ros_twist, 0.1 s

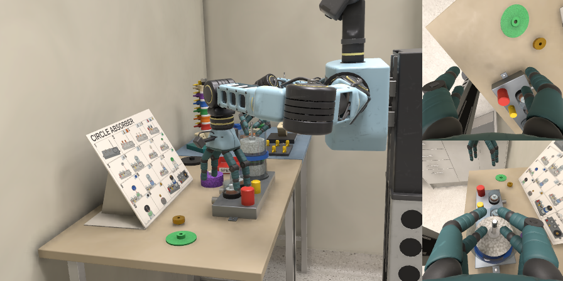R 363 -62 202, 9 83 -55, 99 -11 0, 16, tips 19 -17 131, 19 15 131, -19 21 131, -19 -17 131. L 362 299 150, 0 -1 -100, 86 -52 0, 105, tips 19 60 131, 19 -61 131, -19 -60 131, -19 60 131. Base. Camera 69 1327 506, 29 -93 -23, -96 -29 -5

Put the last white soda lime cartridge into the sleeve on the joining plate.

right_twist: {linear: {x: 0.000, y: -0.002, z: 0.007}, angular: {x: 0.00, y: 0.00, z: 0.00}}
right_gripper: {position: 0.035}
right_thumb: {thumb_x: 0.000, thumb_y: 0.000, thumb_z: 0.000}
right_index: {index_x: 0.000, index_y: 0.000, index_z: 0.000}
right_middle: {middle_x: 0.000, middle_y: 0.000, middle_z: 0.000}
right_ring: {ring_x: 0.000, ring_y: 0.000, ring_z: 0.000}
left_twist: {linear: {x: 0.000, y: 0.000, z: 0.000}, angular: {x: 0.00, y: 0.00, z: 0.00}}
left_gripper: {position: 0.104}
left_thumb: {thumb_x: 0.000, thumb_y: 0.000, thumb_z: 0.000}
left_index: {index_x: 0.000, index_y: 0.000, index_z: 0.000}
left_middle: {middle_x: 0.000, middle_y: 0.000, middle_z: 0.000}
left_ring: {ring_x: 0.000, ring_y: 0.000, ring_z: 0.000}
cmd_vel: {linear: {x: 0.000, y: 0.000}, angular: {z: 0.00}}
